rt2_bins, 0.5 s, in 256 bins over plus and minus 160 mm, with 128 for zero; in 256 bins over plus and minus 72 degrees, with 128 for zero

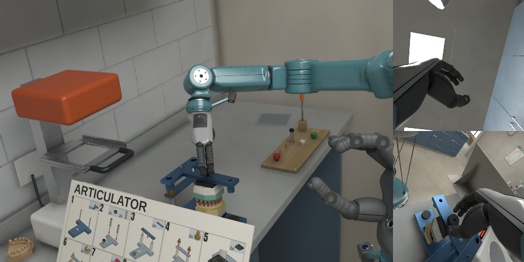R 496 -355 1069, 0 0 -100, 17 98 0, 34, tips 15 22 124, 24 71 125, 6 72 125. L 384 216 1344, 85 -6 52, 53 9 -85, 36, tips 15 -21 124, 24 -72 126, 6 -72 125. Base. Camera 548 677 1600, -3 -92 -38, -99 8 -11

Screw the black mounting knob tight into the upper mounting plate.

0 128 129 126 128 128 183 164 128 128 128 128 128 128 128 128 128 128 128 128 128 128 128 158 128 128 128 128 128 128 128 128 128 128 128 128
